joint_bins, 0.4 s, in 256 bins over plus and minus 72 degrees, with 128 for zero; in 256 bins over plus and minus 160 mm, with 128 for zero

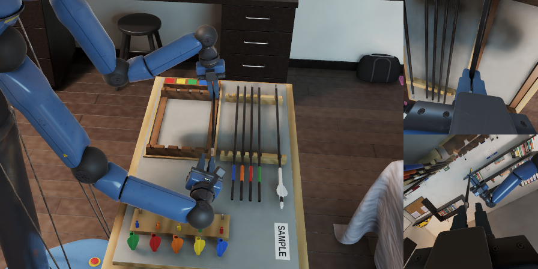R joints 6 23 51 88 -96 95, 547 -43 176, -1 100 0, -94 -1 35, 19. L joints 14 18 99 2 -109 -101, 545 327 174, 15 0 -99, -99 -5 -15, 8. Torso joints 793. Base. Camera 626 -1285 1229, -6 79 -61, 100 9 1

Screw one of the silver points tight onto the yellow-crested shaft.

128 128 129 127 128 44 51 128 128 128 128 128 161 0 128 128 128 128
